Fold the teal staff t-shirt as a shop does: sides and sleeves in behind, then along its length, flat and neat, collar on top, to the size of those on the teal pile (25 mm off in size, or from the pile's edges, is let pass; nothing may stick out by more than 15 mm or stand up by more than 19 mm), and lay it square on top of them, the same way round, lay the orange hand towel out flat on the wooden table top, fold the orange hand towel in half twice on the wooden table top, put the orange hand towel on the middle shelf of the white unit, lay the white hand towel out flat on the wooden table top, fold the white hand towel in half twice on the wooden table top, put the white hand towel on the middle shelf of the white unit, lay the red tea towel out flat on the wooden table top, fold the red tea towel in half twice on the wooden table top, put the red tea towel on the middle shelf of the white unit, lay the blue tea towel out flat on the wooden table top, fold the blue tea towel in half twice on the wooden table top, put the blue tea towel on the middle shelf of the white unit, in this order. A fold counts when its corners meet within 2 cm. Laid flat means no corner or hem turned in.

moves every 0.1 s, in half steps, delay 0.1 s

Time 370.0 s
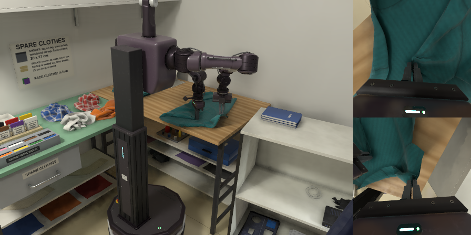C525 R578689660502600503598499480004e591591591 L543712687500600500477500597004e490605721

L501498483e503512492
L501490489e497512497
L497478497e494504505
L496466501e497486508
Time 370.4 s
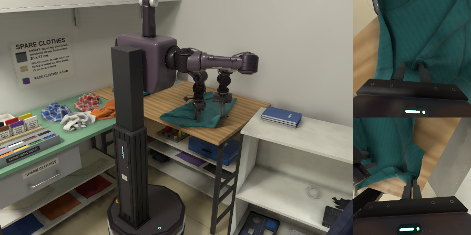C525 R578689660502600503598499480004e591591592 L544709685500600500477500597034e489607721

L497458500e495480510
L497458500500498500500e497480508
L493464504500494500500
L481468517500488500500
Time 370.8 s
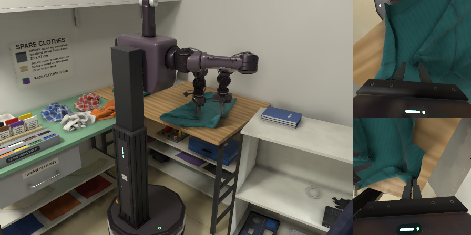C525 R578689660502600503598499480004e591591591 L543702685500600500475500597034e488602724

L467470529500484500500
L453472544500484500500
L441474555500484500500
L435476563500484500500e437482556
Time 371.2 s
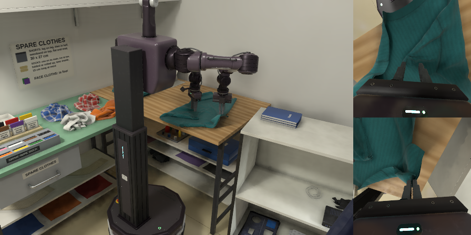C525 R578689660502600503598499480004e591591592 L532695696500600500462500593034e478600734

L434476567500484500500e432476553
L435476566500482500500
L438476563500482500500
L443474559500482500500
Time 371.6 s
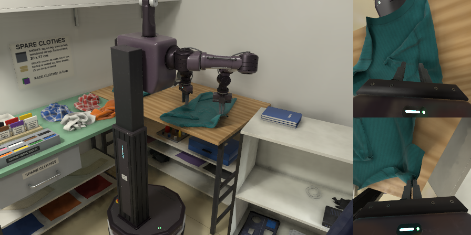C525 R578689660502600503598499480004e591591591 L521691709500600500452500588034e462595745

L450472558500482500500
L455470558500482500500
Re500500506 L460470554499482501500e447476515
L468476545500484503500e461468510
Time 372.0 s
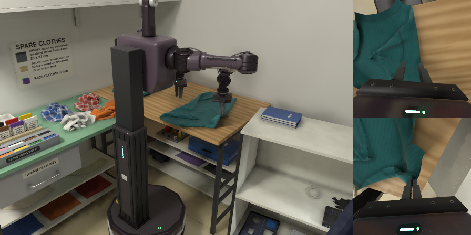C525 R578689660502600503598499480004e591591591 L510684723500600500439500579034e447591750

L477482534501488501500e479468503
L488490516e489480502
Le500494500
L497500500500500500500
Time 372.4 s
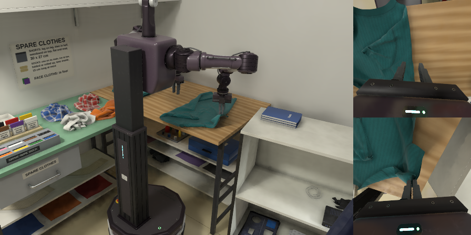C525 R578689660502600503598499480004e591591591 L508682726500600500436500577034e444586751

hold
hold
hold
R499498499 L500500494500508500503
L503500489500516500500
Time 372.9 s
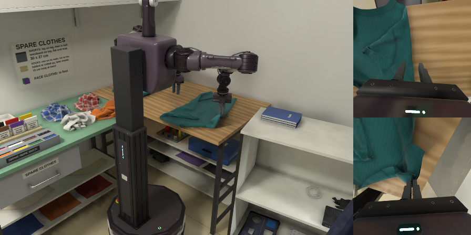C525 R578689660502600503598499480004e591591591 L508682726500600500439500579034e444586751

R500500497 L505502482500524500500
R503502497 L508502476500532500505
R503502497 L510504475500534500500
R503500497 L510504475500534500500
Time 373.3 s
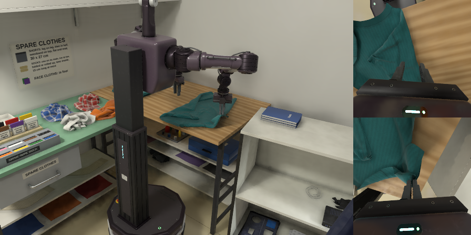C525 R579689659502600503598499480004e591591591 L510683721500600500456500590039e448586750

R502500496 L510506475500534500500
R502500496 L510506475500534500500
R501500499 L510506472499534499500e525496492
R501500499 L510506472499534499504e526494490
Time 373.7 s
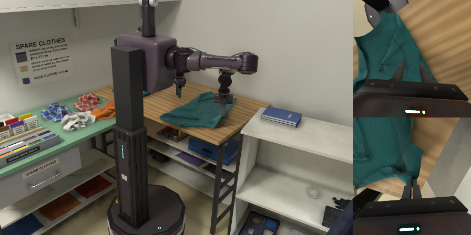C525 R580690659502600503598499480004e590591590 L514685715500600500484500599039e454586748

R501500499 L510506475500534500500
R501500499 L510506475500536500505
R500500497 L509508474500534500500
R500500497 L509508474501534499506
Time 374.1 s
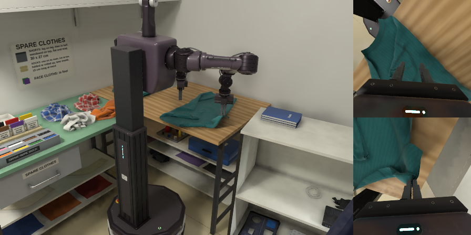C525 R581690659502600503598499480004e590591590 L516687709500600500511500599045e460586746

R501500499 L510508472501534499500
R501500499 L510508472500534500500
R501500499 L510508472500534500500
R500500497 L510508472500534500500e528496486
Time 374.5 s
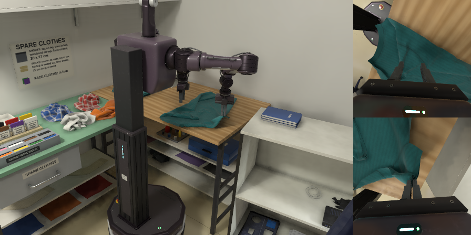C525 R581690658502600503598499480004e590591590 L519688704500600500534500594045e466587743

R500500497 L510510472500534500503e529496482
R501500499 L510512472499534499500
L510510472500534500500
R500496500 L511508474500534500500
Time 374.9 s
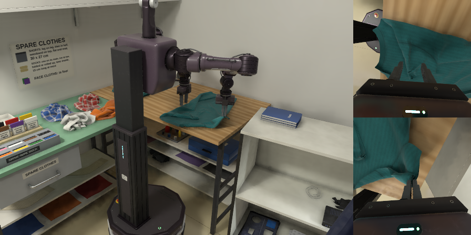C525 R582691658502600503598499480004e590592589 L522691697500600500560500580048e472586739

R501500499 L510514472500534500500
R501502499 L512514471500534500500
L512514471500534500503
R500500497 L512514471499534499500
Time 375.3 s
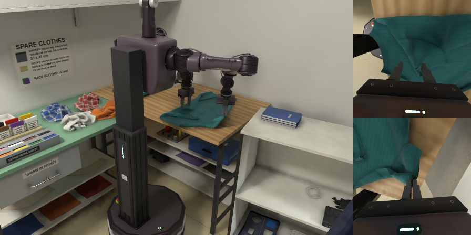C525 R583691658502600503598499480004e590592589 L525694692499600500577500564048e478588734

L510514469499534499500e528502475
R500500500 L509514471500534500504e528498475
R500500500 L510516469500536500500
R500500497 L512518471501534499500
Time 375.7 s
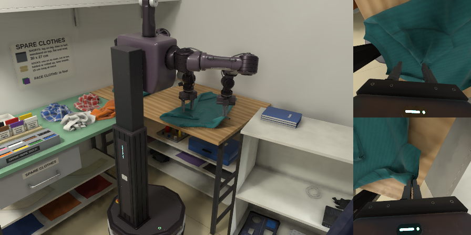C525 R583692658502600503598499480004e590592589 L528698685499600500591501541052e484588729

L512516471501534499500
R500498500 L512516471499534499500
L508514476499526499500
L505508485500518500500
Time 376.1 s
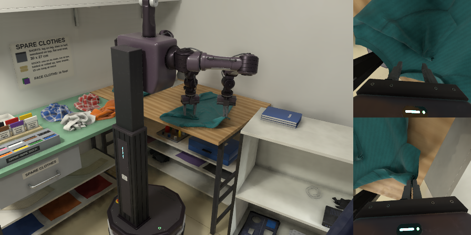C525 R584692658502600503598499480004e590592589 L531702679500600500598500519052e489590724

R497500500 L502504490500510500500
L499500496
R499498499
hold
